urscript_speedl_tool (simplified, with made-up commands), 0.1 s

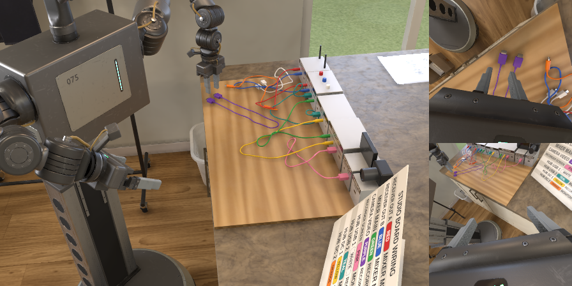R -209 670 764, 51 66 55, 73 0 -68, 110. L -62 943 1555, 0 100 0, 68 0 73, 36. Base. Camera 1028, -4 62 79, 100 6 0

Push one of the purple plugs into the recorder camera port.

right: speedl(in_tool([0.000, 0.000, 0.000, 0.00, 0.00, 0.00]), a=5)
right: rq_move(0)
left: speedl(in_tool([0.033, 0.002, 0.104, 0.01, 0.01, -0.05]), a=5)
left: rq_move(173)
set_base([0.000, 0.000, 0.00])
